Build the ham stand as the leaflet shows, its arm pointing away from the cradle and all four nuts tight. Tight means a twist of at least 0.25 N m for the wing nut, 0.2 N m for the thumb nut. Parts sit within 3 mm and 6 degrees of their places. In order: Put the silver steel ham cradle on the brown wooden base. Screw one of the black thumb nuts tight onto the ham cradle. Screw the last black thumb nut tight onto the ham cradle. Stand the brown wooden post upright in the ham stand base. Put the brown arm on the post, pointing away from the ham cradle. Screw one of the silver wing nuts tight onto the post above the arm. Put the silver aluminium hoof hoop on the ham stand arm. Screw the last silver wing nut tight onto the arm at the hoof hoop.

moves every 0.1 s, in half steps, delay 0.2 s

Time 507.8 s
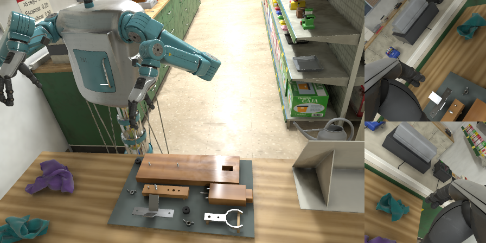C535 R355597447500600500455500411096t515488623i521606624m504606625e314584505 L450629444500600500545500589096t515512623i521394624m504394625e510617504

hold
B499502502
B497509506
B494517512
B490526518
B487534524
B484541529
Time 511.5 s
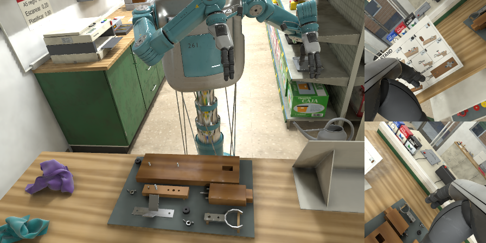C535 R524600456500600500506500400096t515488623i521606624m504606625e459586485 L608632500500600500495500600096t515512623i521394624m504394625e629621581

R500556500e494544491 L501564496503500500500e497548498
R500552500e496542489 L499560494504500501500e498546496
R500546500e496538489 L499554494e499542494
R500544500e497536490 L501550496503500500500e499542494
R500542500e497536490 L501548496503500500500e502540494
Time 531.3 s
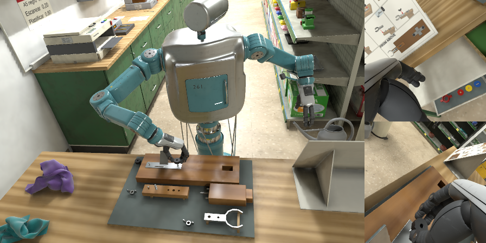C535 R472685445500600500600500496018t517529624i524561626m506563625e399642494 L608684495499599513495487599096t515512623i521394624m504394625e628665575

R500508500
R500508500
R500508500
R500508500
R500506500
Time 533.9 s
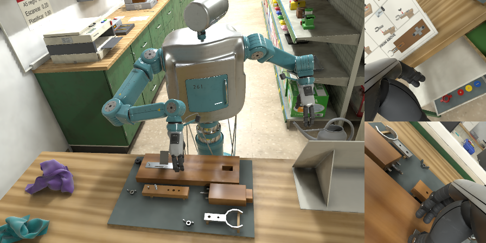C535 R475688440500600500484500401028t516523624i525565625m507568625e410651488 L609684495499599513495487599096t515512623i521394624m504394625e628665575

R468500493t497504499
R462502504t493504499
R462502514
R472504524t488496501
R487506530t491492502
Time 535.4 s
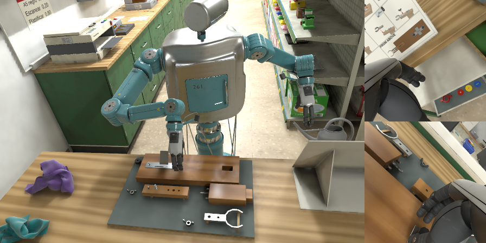C535 R475688441500600500484500401028t516524625i524568625m507567625e410651489 L608684495499599513495487599096t515512623i521394624m504394625e628665575

R475500486
R468500493t497501499
R464502505t495500500
R466504515t493497500
R476504525502500501500t492493501
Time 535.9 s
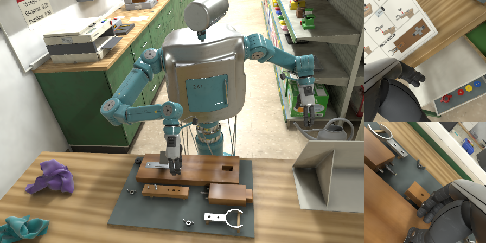C535 R471688436500600500483500401021t521531623i524568625m507567625e408650490 L609684495499599513495487599096t515512623i521394624m504394625e628665575

R488504529t494490502
R504502528t496489502
R515502524t499492502
R524502515t500495501
R531500506t501497501e520500483
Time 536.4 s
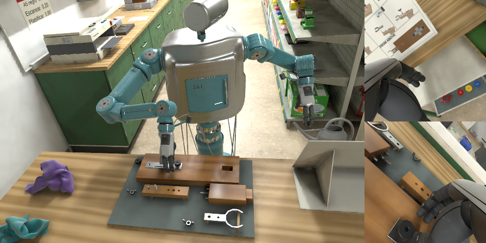C535 R467688441500600500483500401025t512527624i524568625m507567625e403650493 L608684495499599513495487599096t515512623i521394624m504394625e628665575

R531500496t503502500
R528500486
R520500480t504505499
R511500476t503506499
R496500475t502506499
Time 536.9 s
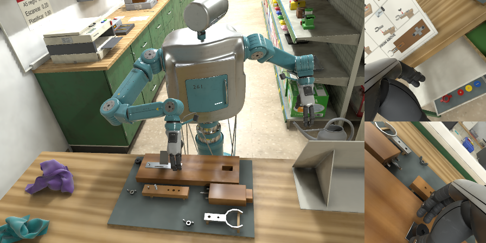C535 R474688442500600500483500401031t513521625i524568625m507567625e409651489 L608684496499599513495487599096t515512623i521394624m504394625e628665575

R488500479t501505499
R490500487t500505499
R494500495t497503499
hold
Rt495500500
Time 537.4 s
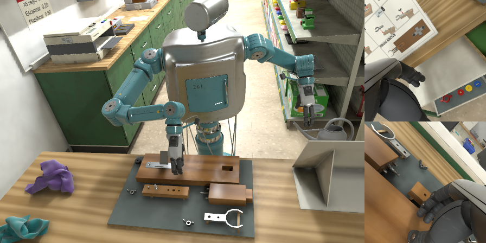C535 R474688437500600500483500401024t519528624i524568625m507567625e410651488 L608684495499599513495487599096t515512623i521394624m504394625e628665575

hold
R490500500t494499501
R477500498t494498501
R466500502
R462502511t492495500
R472504521t492492501
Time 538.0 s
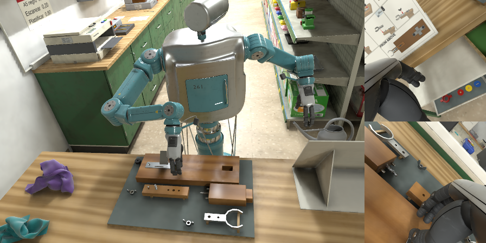C535 R473688436500600500483500401021t519531624i524568625m507567625e409650489 L609684495499599513495487599096t515512623i521394624m504394625e629665575

R484504528t494490501
R497502528t498491501
R508500523t501495500
R520500517t504501500
R529502512t505503500
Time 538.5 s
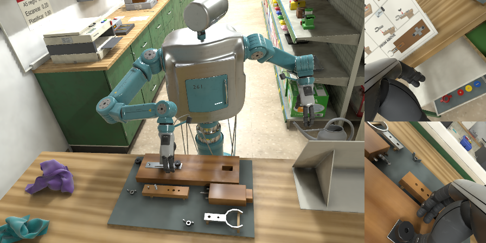C535 R467688441500600500483500401027t510525624i524568625m507567625e403650493 L608684495499599513495487599096t515512623i521394624m504394625e628665575

R532502501
R532500491t504503500
R526500482t504504500e524496481
R516500475t504506499
R503500472
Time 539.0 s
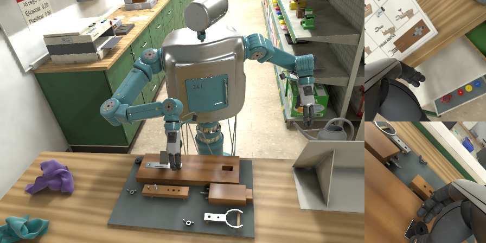C535 R473688443500600500483500401030t513522625i524568625m507567625e408652490 L608684496499599513495487599096t515512623i521394624m504394625e628665575

R491500476t501505499
R480498483t500503500
R470498490t498502500
R466500499t496500500
R463502510t493498500
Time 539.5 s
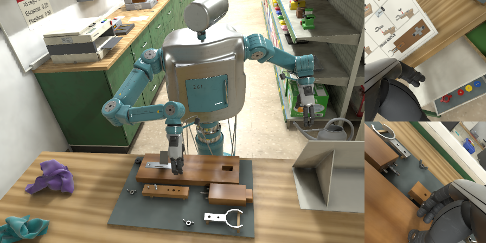C535 R474688437500600500483500401023t519529624i524568625m507567625e410651488 L609684495499599513495487599096t515512623i521394624m504394625e629665575

R472504521t492494501
R482506527t493491502
R496504529t495489502
R510502527t498489502
R520500520t500493501
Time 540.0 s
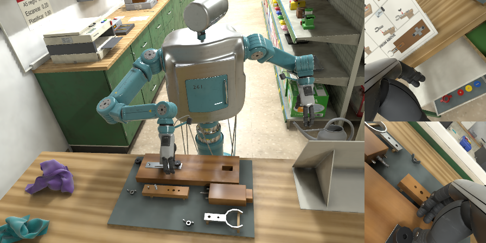C535 R466688439500600500483500401019t514533623i524568625m507567625e404650493 L608684495499599513495487599096t515512623i521394624m504394625e628665575

R527500510t502498500
R530502500t503502500
R532500491t503504499
R528500483t504505499e524496481
R515500476t503506499
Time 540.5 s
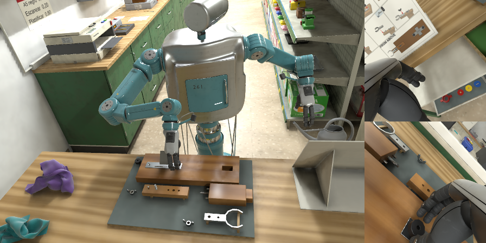C535 R471688443500600500483500401030t512522625i524568625m507567625e407652491 L608684495499599513495487599096t515512623i521394624m504394625e629665575

R502500474t502506499
R491500476
R480500483
R470500490t498502500
R466500499
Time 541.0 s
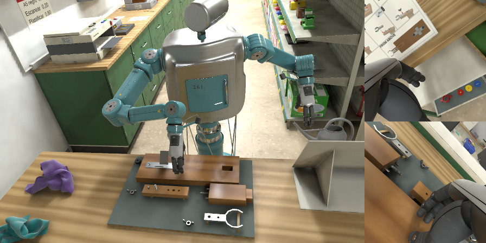C535 R475688438500600500483500401025t518527624i524568625m507567625e411651488 L608684495499599513495487599096t515512623i521394624m504394625e629665575

R463502510t493498501
R470504520t492495501
R481506528t492492501
R497504530t495490501
R508500526t498491501
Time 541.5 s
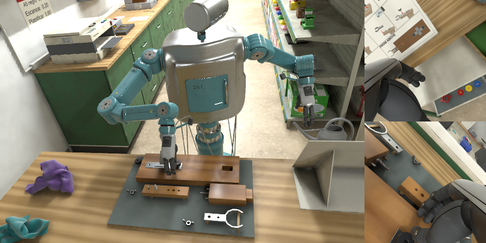C535 R467688437500600500483500402018t516534623i524568625m507567625e405650492 L608684495499599513495487599096t515512623i521394624m504394625e628665575

R520500517t500495501
R527502510t503500500
R532502501
R532500491t504503500
R526498482t504504500
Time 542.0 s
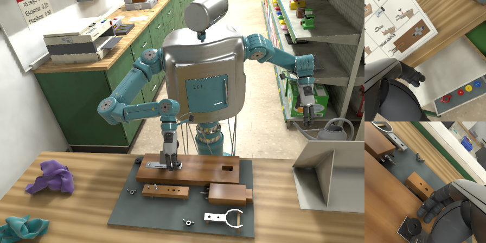C535 R470688443500600500483500401029t511523625i524568625m507567625e405651492 L608684495499599513495487599096t515512623i521394624m504394625e629665575

R516498475t505506500e518494486
R503500472t503506499e509490492
R491500476t501506499
R489500484
Rt498502500
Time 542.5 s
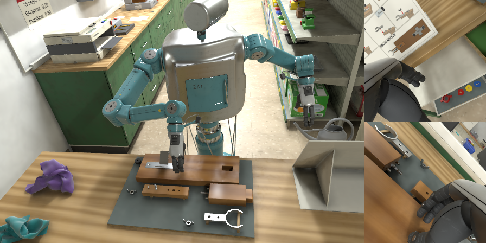C535 R475688439500600500483500401026t517526625i524568625m507567625e411651488 L608684495499599513495487599096t515512623i521394624m504394625e628665575

hold
R497500500t497499500
Rt497498500
R496500499t496498500
R484502498t495497500
R470502500t495497500
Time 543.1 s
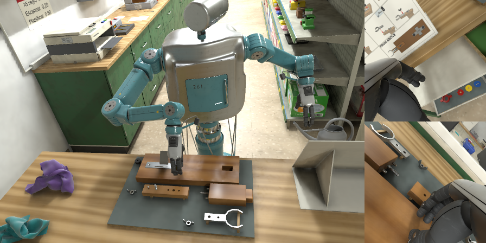C535 R474688437500600500483500401023t518529624i524568625m507567625e410650488 L608684495499599513495487599096t515512623i521394624m504394625e628665575

R462502507t493496500
R465504516t491493501
R476504525t491490501
R490504530t494489502
R504502528t499493501
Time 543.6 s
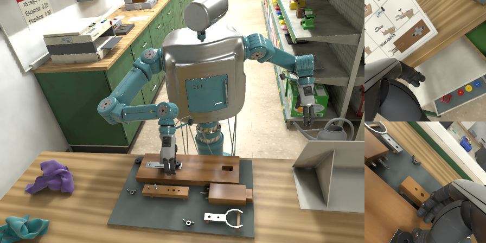C535 R467688438500600500483500402020t513532623i524568625m507567625e405650492 L608684495499599513495487599096t515512623i521394624m504394625e628665575

R514500521t503499501
R523500512500500500500t504502500
R529500504t504503500
R532502497t503503500
R532500487t505504500
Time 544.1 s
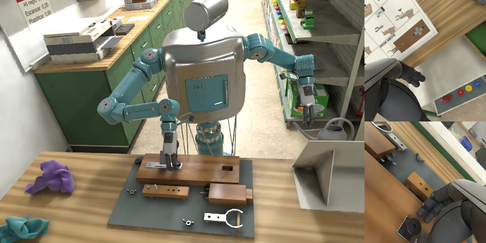C535 R470688443500600500483500401029t512523625i524568625m507567625e405651493 L608684495499599513495487599096t515512623i521394624m504394625e628665575

R524500478t505505499
R510498473t504506499
R496498475t502505499e500490493
R486500479t500503499
R475502486
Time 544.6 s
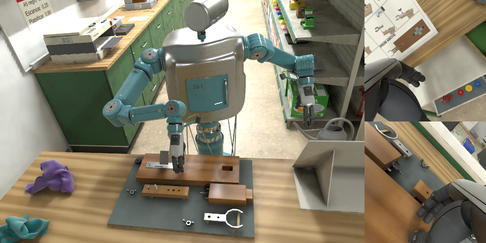C535 R475688439500600500483500401026t517527624i524568625m507567625e411652489 L608684495499599513495487599096t515512623i521394624m504394625e628665575

R468500493t497501500
R464500505t495499500
R466502515t492496501
R475504524t492493502
R487506530t493490502
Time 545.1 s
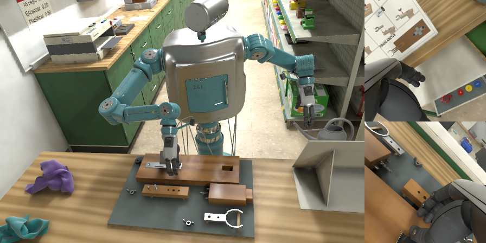C535 R469688437500600500483500402018t520534622i524568625m507567625e407650490 L608684495499599513495487599096t515512623i521394624m504394625e629665575

R503504530t496489502
R516500522t499492501
R525500514t502499500
R530502507t503502500
R532500497t504503500
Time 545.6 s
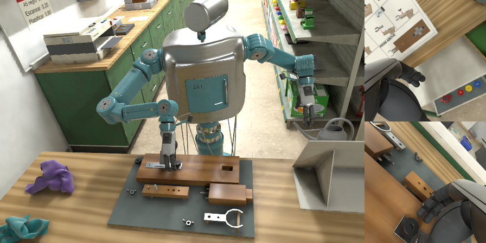C535 R468688443500600500483500401029t512523625i524568625m507567625e404651493 L608684495499599513495487599096t515512623i521394624m504394625e629665575

R529500484t504504500
R521500478t504505499
R510498473t504506499
R499498472t502505499e505490494
R488500476t500504499e496488499
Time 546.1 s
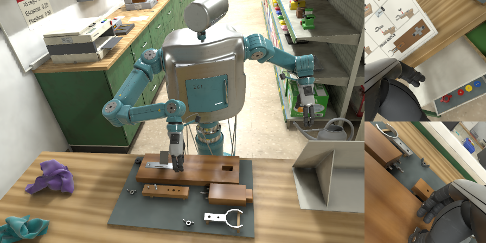C535 R475689440500600500483500401027t516525625i524568625m507567625e410652489 L608684495499599513495487599096t515512623i521394624m504394625e629665575

R475502486t499500500
R467502498t497499500
R464502508t496497501
R465502516t492495501
R474504525t491491502
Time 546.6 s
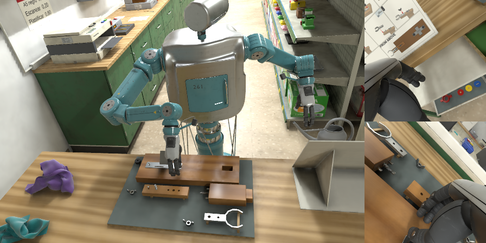C535 R471688436500600500483500401020t521532623i524568625m507567625e408650489 L609684495499599513495487599096t515512623i521394624m504394625e628665575

R487506530t493489502
R502504531t496488502
R511500526t499493501
R524500515t502499500
R534500505t503503500
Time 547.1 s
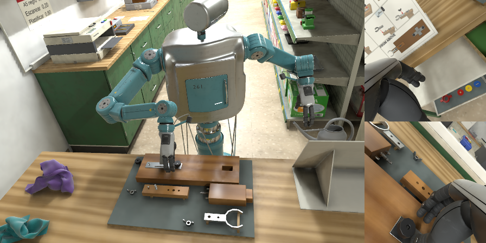C535 R467689442500600500483500401029t512523625i524568625m507567625e403650494 L608684495499599513495487599096t515512623i521394624m504394625e628665575

R535500494t503504499
R529500484
R521500478t503505499
R512500474t503506499
R499500472t502506499
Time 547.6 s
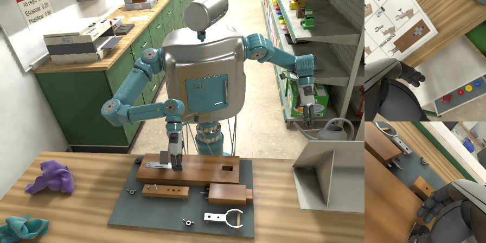C535 R474689442500600500483500401030t514522625i524568625m507567625e409652490 L608684496499599513495487599096t515512623i521394624m504394625e628665575

R491500476e497490498
R491500486t499501500
hold
Rt498498501
hold
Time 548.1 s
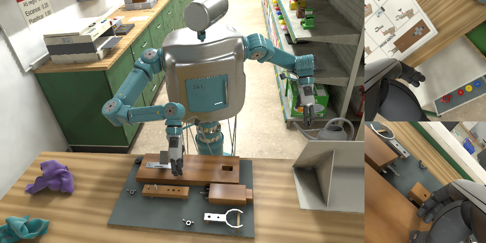C535 R474689436500600500483500401024t517528624i524568625m507567625e411651488 L608684495499599513495487599096t515512623i521394624m504394625e628665575

Rt498498501
R492500501t498497500
R476500502
R465500506t496497500
R460502513t493496500
R467504520t490493501
R480506527t491489502
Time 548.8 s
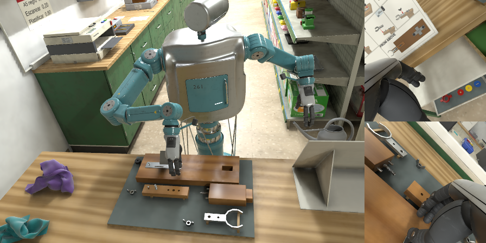C535 R471688436500600499483500401021t521531623i524568625m507567625e408650490 L609684495499599513495487599096t515512623i521394624m504394625e628665575

R496504532t494487502
R506502529t498491501
R518500519t502499500
R528500509t504503500m500501500
R528500503500470500500t504502500i500502500m500502500
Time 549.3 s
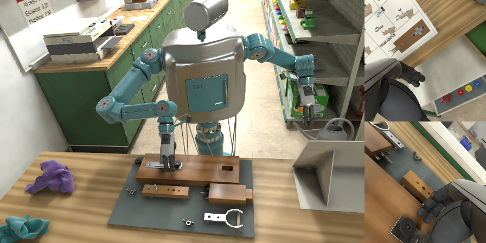C535 R467689442500600500483500401030t511522625i524568625m507567625e403650494 L608684495499599513495487599096t515512623i521394624m504394625e628665575

R515502506500424500500t503501500e452474527
R501502508500394500500m500502500
R498500506501384498500m500501500
R499498502501390498500t500508500i500494500m500494500e460452523
R500496500500400497500t500512500i500489500m500489500
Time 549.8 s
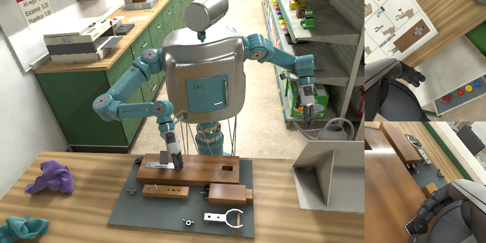C535 R472689445499600500528500404031t515523625i524569626m507569625e398647497 L608684495499599513495487599096t515512623i521394624m504394625e628665575

R500496497500410497500t500509498i500496499m500496499
R500498497500442497500t500503499i500498499m500498499
R501498498500476497500t501515495i499494498m499494497
R500498500498496499500t501525491i498488496m499488495
Rt502531487i498485495m499486494
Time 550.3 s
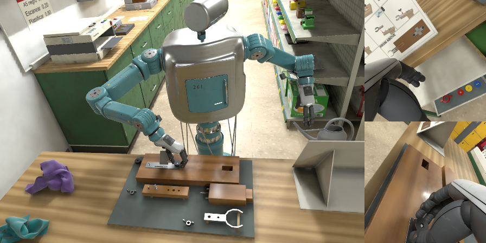C535 R472689445500600500590500456021t516528625i524564625m507565625e393640498 L608684495499599513495487599096t515512623i521394624m504394625e628665575

Rt502530488
R501498498500516500500
R503498500500548500500i497487496
R503498500500576500500t501529488i497488496
R501498498500586500500m500486494
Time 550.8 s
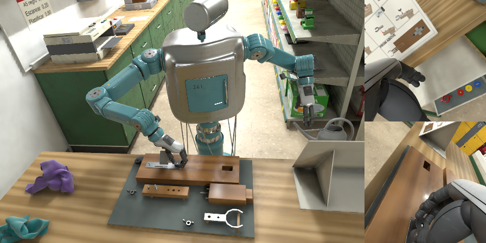C535 R472689445500600500589500454017t516530624i524562625m506564625e393640499 L608684495499599513495487599096t515512623i521394624m504394625e628665575

R501498498500588500500
R500498497500588500500e531520476
R500498497498572499500
R498498499497538500500
Rt501526490i498489496m500486494
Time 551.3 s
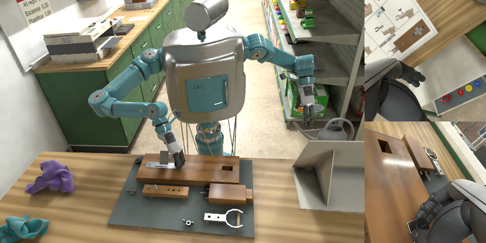C535 R472689445500600501534500406017t515531624i524561625m506564625e396644497 L608684495499599513495487599096t515512623i521394624m504394625e629665575

Rt501521492i499492497m500489495
Rt501524491i498490497m499487495
R498498499502504501500t502529489i498488496m499485494
R498498499502534501500
R497500498501568498500m500485493e548514466
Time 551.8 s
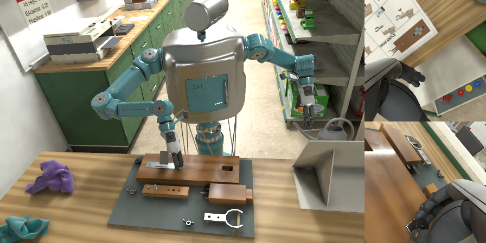C535 R472689445500600499517499402017t516531624i524562625m506564625e398645495 L608684495499599513495487599096t515512623i521394624m504394625e628665575

R498500496500586500500t501526490i498489496m500486494
R497500498502590501500t500521493i498491497m499488495e575518456
R498500499502590501500t501524491i498490497m499487495e574498455
R497500500500586500500t501527489i497489496m499486494e563450450
R497498500499558502500t501529488m500485493e538442463
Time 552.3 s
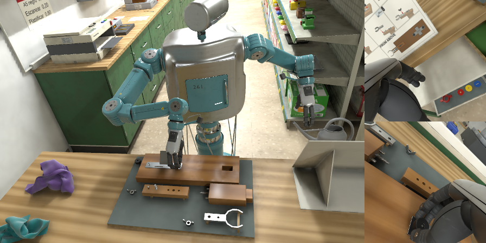C535 R472689445501600500454501411017t515531624i524561625m506564625e411649487 L608684495499599513495487599096t515512623i521394624m504394625e629665575

R497498500500524503500
hold
hold
hold
R496498502501512498500e504482495
R496498502501526498500e512468487
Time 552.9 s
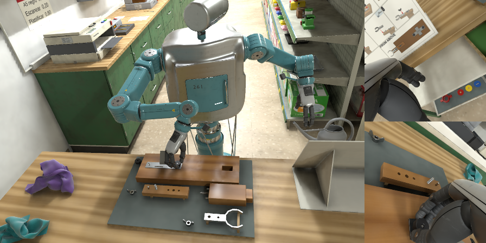C535 R472689444500600500427500432017t515531624i524561625m507564625e421642480 L608684495499599513495487599096t515512623i521394624m504394625e628665575

R496498502500532500500e518466486
R496498502500532500500e520470487
R496498502500530500500e518472489
R498498503500528500500e517476490
R498498503501518498500
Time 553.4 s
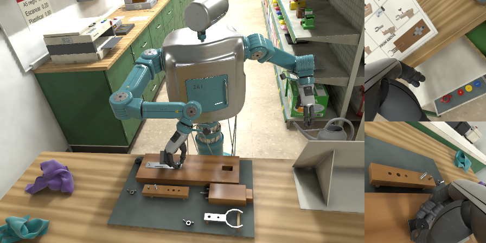C535 R472689444500600500414500449017t515531624i524561625m507564625e424635477 L609684495499599513495487599096t515512623i521394624m504394625e628665575

hold
hold
R496498505502478501500t501522492i499491497m499489495e486474502
R496498505502456501500t500508498i500497499m500496499e474450505
R496498505502446501500t499500500i500501500m500501500e470448507
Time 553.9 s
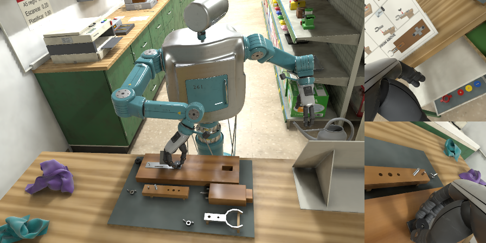C535 R472689444500600499408500461017t515531624i524561625m507564625e427632476 L608684495499599513495487599096t515512623i521394624m504394625e629665575

R496500505503440500500t499500500
R498500503503416500500t498500500i499501500m500501500e435474526
R498500503501392498500t498500499i499501500m500502500
R499500504501380498500t498497499i500505500m500505500e401480556
R500502503501378498500t498496499i500507500
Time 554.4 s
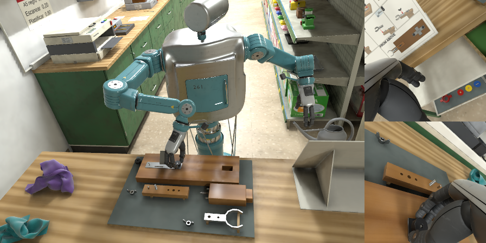C535 R472689444499600500439500421022t517527625i524563625m507565625e418622479 L609684495499599513495487599096t515512623i521394624m504394625e628665575

R503502502501382498500i500507500e420488560
R502500504501386498500t500498500i500503500
R502498504500402497500e466474535
R502498501500422497500t501501500i500499500m499500500
R502498501500434497500
